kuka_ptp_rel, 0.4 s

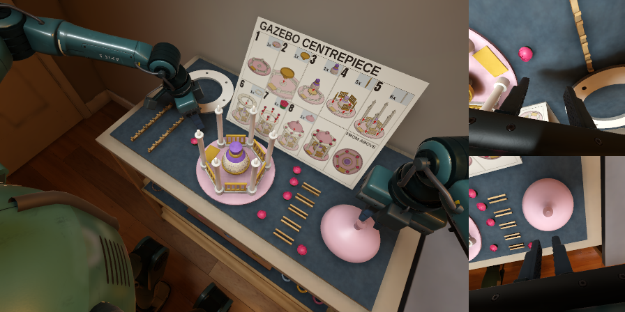R joints 112 65 -110 104 -81 87 37, 441 -335 180, 1 0 -100, 1 -100 0, 17. L joints 91 41 -105 98 -96 63 22, 508 155 71, 18 -14 -97, 60 80 -1, 54. Torso joints 372. Base. Camera 168 -213 647, 43 30 -85, 57 -82 0

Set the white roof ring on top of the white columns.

R: PTP_REL {A1 0.23, A2 -0.02, A3 0.14, A4 -0.04, A5 0.17, A6 0.31, A7 0.00}
L: PTP_REL {A1 -2.20, A2 -14.92, A3 0.21, A4 -32.02, A5 10.65, A6 9.79, A7 -13.59}
SET_torso({t1 -2.2})
